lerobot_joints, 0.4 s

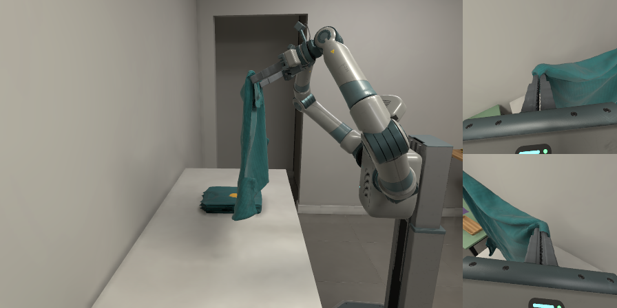R joints 125 30 -59 96 -98 85 -136, 599 -55 721, 78 46 -42, 51 -86 0, 2. L joints 145 52 -84 86 99 -80 24, 598 321 764, 86 -30 -42, -33 -94 0, 4. Torso joints 656. Base. Camera 519 1470 819, 14 -95 -27, -99 -14 -1
{"right_j1.pos": 125.1, "right_j2.pos": 29.6, "right_j3.pos": -58.9, "right_j4.pos": 95.8, "right_j5.pos": -97.5, "right_j6.pos": 84.7, "right_j7.pos": -136.0, "right_grip.pos": 2, "left_j1.pos": 145.3, "left_j2.pos": 51.9, "left_j3.pos": -83.8, "left_j4.pos": 85.7, "left_j5.pos": 99.4, "left_j6.pos": -79.6, "left_j7.pos": 23.8, "left_grip.pos": 3, "t1.pos": 655.6, "forward.pos": 0.0, "left.pos": 0.0, "turn_left.pos": 0.0}

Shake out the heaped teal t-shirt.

{"right_j1.pos": 128.9, "right_j2.pos": 26.4, "right_j3.pos": -59.7, "right_j4.pos": 88.3, "right_j5.pos": -97.6, "right_j6.pos": 87.3, "right_j7.pos": -138.0, "right_grip.pos": 1, "left_j1.pos": 147.3, "left_j2.pos": 46.8, "left_j3.pos": -82.7, "left_j4.pos": 72.4, "left_j5.pos": 102.2, "left_j6.pos": -80.1, "left_j7.pos": 14.7, "left_grip.pos": 0, "t1.pos": 655.7, "forward.pos": 0.0, "left.pos": 0.0, "turn_left.pos": 0.0}
